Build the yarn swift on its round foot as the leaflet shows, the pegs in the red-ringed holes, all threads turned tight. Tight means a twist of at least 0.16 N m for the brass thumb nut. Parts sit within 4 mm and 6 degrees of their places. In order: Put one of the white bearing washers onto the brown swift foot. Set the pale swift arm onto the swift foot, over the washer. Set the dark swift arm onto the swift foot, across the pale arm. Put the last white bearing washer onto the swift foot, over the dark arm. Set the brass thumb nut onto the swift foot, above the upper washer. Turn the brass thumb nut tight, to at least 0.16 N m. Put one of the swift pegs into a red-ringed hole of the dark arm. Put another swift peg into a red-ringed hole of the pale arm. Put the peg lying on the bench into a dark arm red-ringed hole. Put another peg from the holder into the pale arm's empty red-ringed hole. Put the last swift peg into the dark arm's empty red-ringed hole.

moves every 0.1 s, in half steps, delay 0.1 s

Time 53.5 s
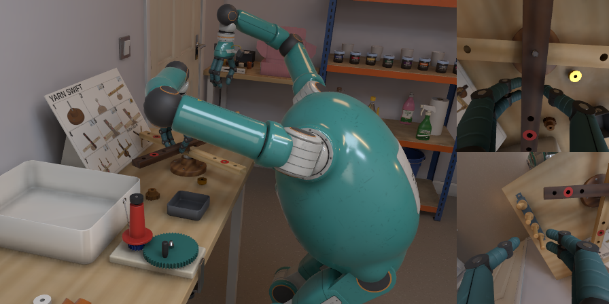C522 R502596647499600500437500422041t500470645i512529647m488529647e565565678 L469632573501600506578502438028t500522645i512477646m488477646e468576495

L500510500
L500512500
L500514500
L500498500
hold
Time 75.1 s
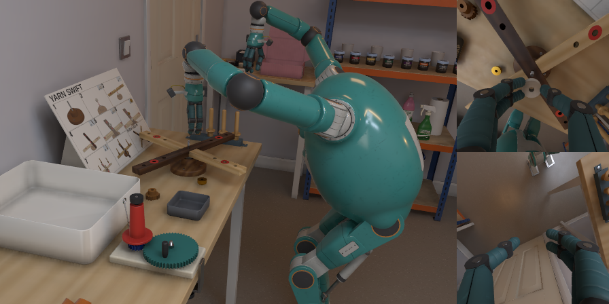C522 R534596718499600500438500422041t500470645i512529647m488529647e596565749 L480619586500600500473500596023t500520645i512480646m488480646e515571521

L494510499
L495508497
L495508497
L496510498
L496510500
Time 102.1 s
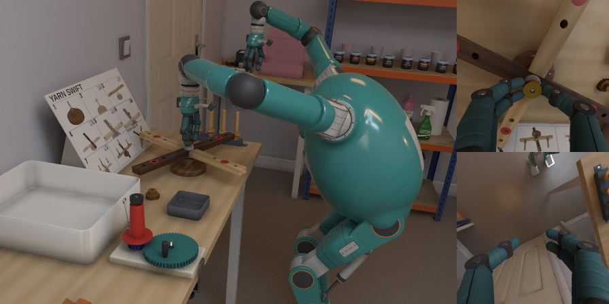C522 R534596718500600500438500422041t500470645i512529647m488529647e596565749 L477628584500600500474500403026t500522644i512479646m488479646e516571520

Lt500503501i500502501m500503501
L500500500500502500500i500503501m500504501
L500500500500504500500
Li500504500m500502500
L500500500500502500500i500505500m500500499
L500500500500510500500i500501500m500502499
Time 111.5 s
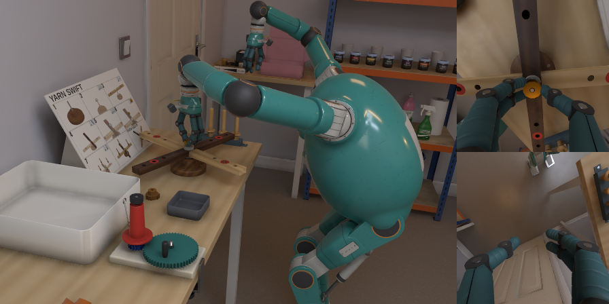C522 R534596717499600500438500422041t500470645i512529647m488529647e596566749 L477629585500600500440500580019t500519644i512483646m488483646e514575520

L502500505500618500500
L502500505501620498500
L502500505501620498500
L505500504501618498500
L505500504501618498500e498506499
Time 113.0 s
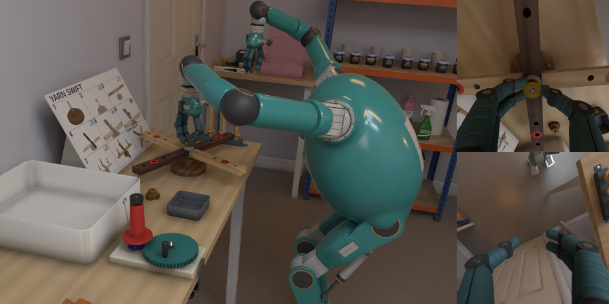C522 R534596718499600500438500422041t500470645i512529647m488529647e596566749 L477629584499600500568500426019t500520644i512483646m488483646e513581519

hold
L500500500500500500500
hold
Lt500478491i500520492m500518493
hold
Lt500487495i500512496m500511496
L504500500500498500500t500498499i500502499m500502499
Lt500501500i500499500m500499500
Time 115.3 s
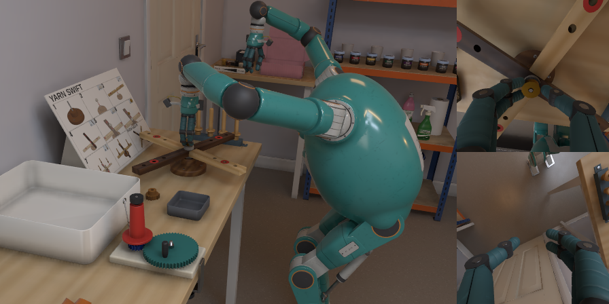C522 R534596717500600500438500422041t500470645i512529647m488529647e596566749 L477629585500600500502500600025t500522644i512479646m488479646e513577520

L499498502500382500500
L499500502501382503500
L498500499501382503500i500502500e504488500
L498498499499384502500m500503499
L498498499499384502500m500502499
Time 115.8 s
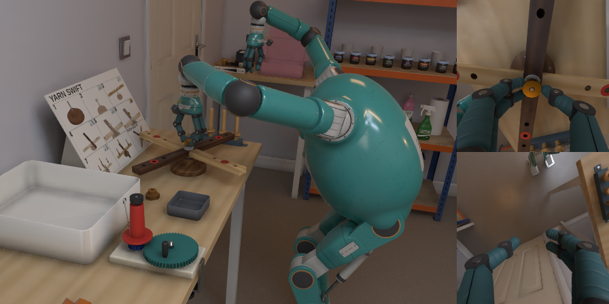C522 R534596717499600500438500422041t500470645i512529647m488529647e596566749 L477629585500600500413500549024t500522644i512479646m488481646e514575520

L500500500499382502500
L499500497499382502500m500501499e504490500
L501500498502382501500
L501500498501382503500
L501500498499384502500t500499499m500499500
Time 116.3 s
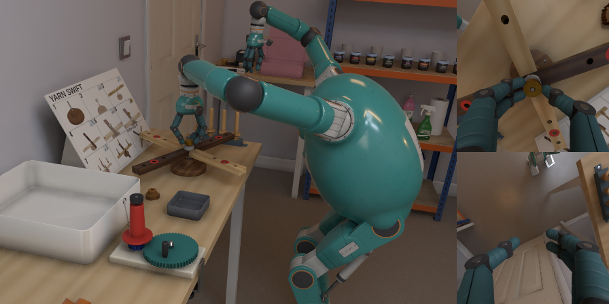C522 R534597718500600500438500422041t500470645i512529647m488529647e596566749 L477629585500600500416500446024t500523645i512480646m488482645e515573520

L501500498500402500500i500499500m500499501e504488502
L501500498500446500500m500499501
L502500501500482500500
hold
L500500500
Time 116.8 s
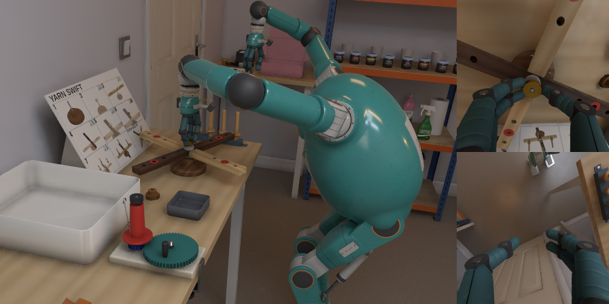C522 R534596718499600500438500422041t500470645i512529647m488529647e596566749 L477629584500600500469500405025t500522644i512480646m488480646e516571521

L500500500t500503501i500504500m500503501
L500500500500502500500
Lm500504500
L500500500500504500500i500501500m500499500
Lt500493498i500505498m500505498
L501500498500502500500t500483495i500512496m500513496
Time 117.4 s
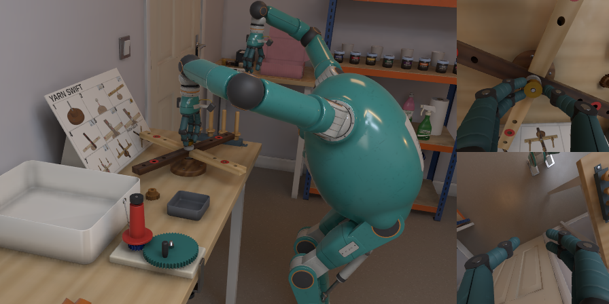C522 R534596718499600500438500422041t500470645i512529647m488529647e596566749 L477629585500600500467500406026t500525645i512482646m488482647e516571521

L500500500500520500500t500476490i500518492m500519492
L498500499500562500500
L497500501500598500500t500478491i500519493m500519493
L497500501501612498500m500519493
L497500501499614497500e496504503
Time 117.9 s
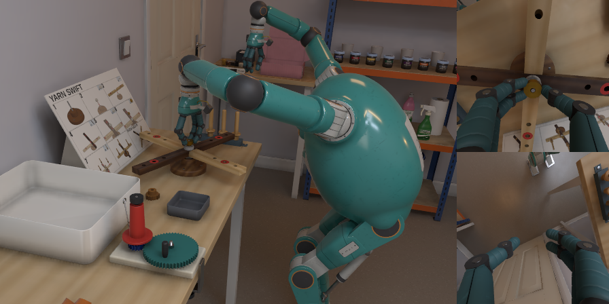C522 R534596718499600500438500422041t500470645i512529647m488529647e596566749 L477629585500600500432500427019t500521644i512484645m488484646e515572520

L498500504498614499500m500519492
L498500504500616500500
L498500504501616498500
L497500505501614498500e498506499
L499500506500614500500
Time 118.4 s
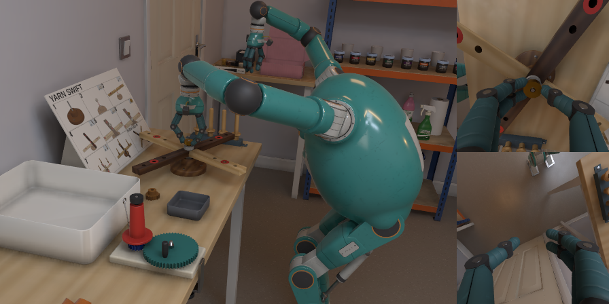C522 R534596717499600500438500422041t500470645i512529647m488529647e596566749 L477629585501600500403501524019t500520644i512484646m488484646e514575520

L499500506500616500500
L501500507501616498500
L501500507501614498500e500500500
L502500505501614498500
L504500506501616498500
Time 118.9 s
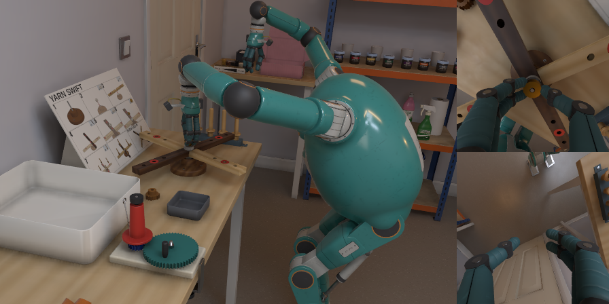C522 R534596717499600500438500422041t500470645i512529647m488529647e596566749 L477629585500600499473501596019t500520644i512483646m488483646e514576520

L504500506501616498500
L504500506501606498500t500480491i500520491m500521491
L505500504501580498500
L505500504501558498500e500500500
L505500504501550498500
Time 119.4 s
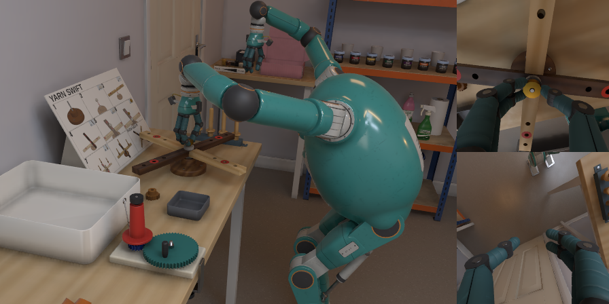C522 R534596717499600500438500422041t500470645i512529647m488529647e596566749 L477629585500600499562501578019t500519644i512483646m488483646e513578520

L505500504501550498500
L505500504501550498500
L505500504501548498500
L505500504501548498500
L505500504501550498500
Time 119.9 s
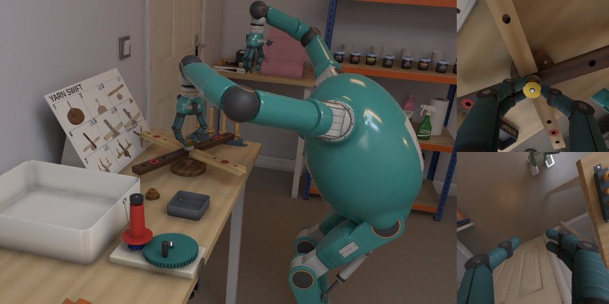C522 R534596717500600500438500422041t500470645i512529647m488529647e596566749 L477629585500600500591500543019t500520644i512483646m488483646e513579520

L505500503501550498500e500500500
L505500503501548498500
L505500503500548500500
L505500503500548500500
L504500502499548497500
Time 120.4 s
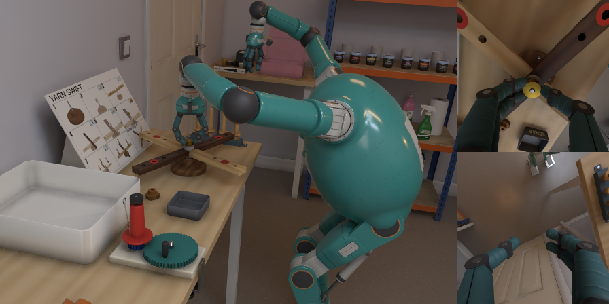C522 R534596718500600500438500422041t500470645i512529647m488529647e596566749 L477629585499600500600501499019t500520644i512483646m488483646e513580519

L504500502499550497500
L504500502501550498500e502494501
L504500502501548498500
L504500502499548497500
L504500502498548499500
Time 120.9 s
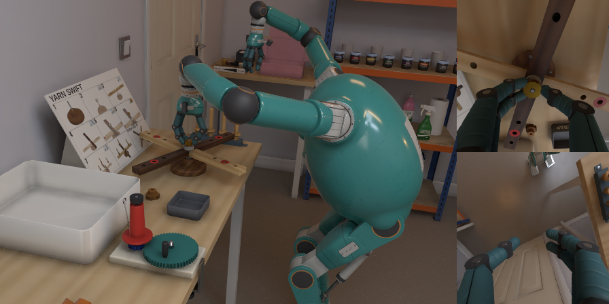C522 R534597718500600500438500422041t500470645i512529647m488529647e596566749 L477629585500600500591500459019t500520644i512484646m488483646e513580519

L504500500500548500500
L504500500501542498500
hold
L504500502499506497500
hold
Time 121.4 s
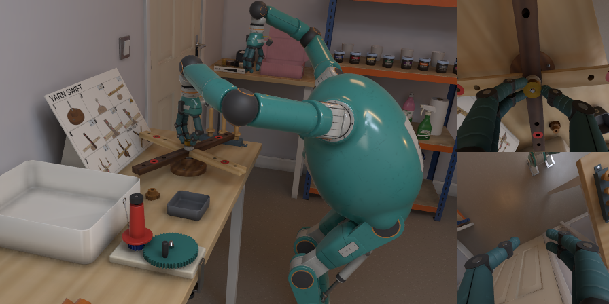C522 R534596718500600500438500422041t500470645i512529647m488529647e596566749 L477629585500600500567500426019t500520644i512484646m488483646e513581519

L504500500500500500500
hold
hold
L500500500500500500500
hold
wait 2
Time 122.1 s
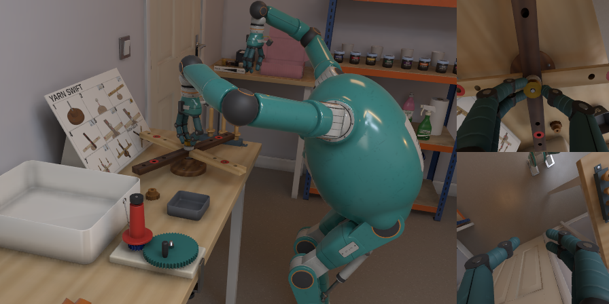C522 R534596718499600500438500422041t500470645i512529647m488529647e596566749 L477629585499600500567501426019t500520644i512484646m488484646e513581519

L502500501498498499500t500485495i500514495m500514495
L504500500t500496499i500504499m500504499
L504500500499498497500t500501500i500499500m500499500
L504500500501490498500t500502500i500498500m500498500
L504502502500454500500t500503500i500497500m500498500
L504500502499416502500
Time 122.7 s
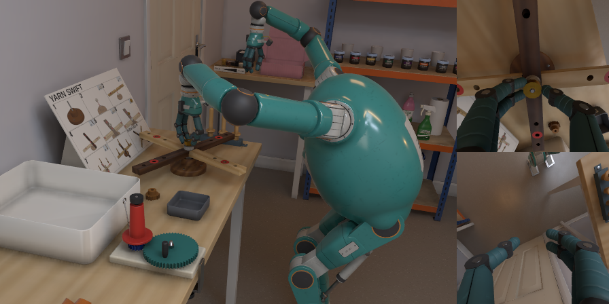C522 R534596718500600500438500422041t500470645i512529647m488529647e596566749 L478629585500600500570500428024t500522645i512482646m488481647e513581519

L502500501499396502500t500501500
L500500500500394500500t500498500m500501499e502492501
L499500502502394501500m500502499
L501500503501394503500
L501500503499392502500m500503499e502492501
